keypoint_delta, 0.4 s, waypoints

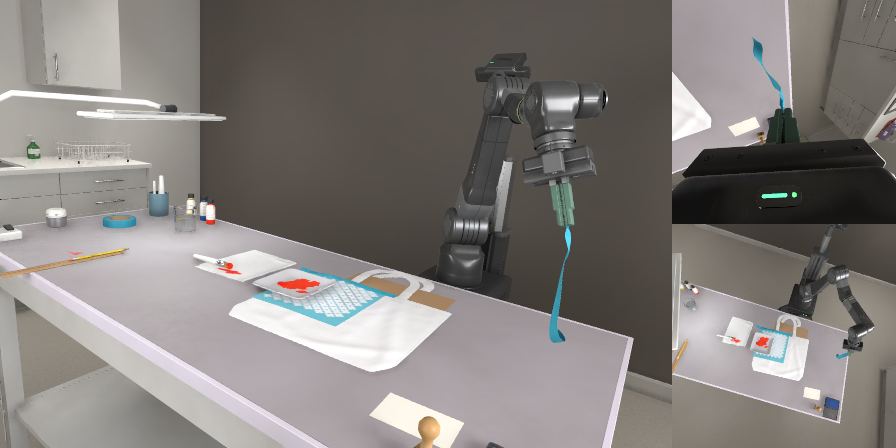R 417 150 782, 10 91 -41, 76 -34 -56, 1. Camera 450, 2 23 97, 100 -7 0

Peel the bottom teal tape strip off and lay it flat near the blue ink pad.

R530505495509499499504503506
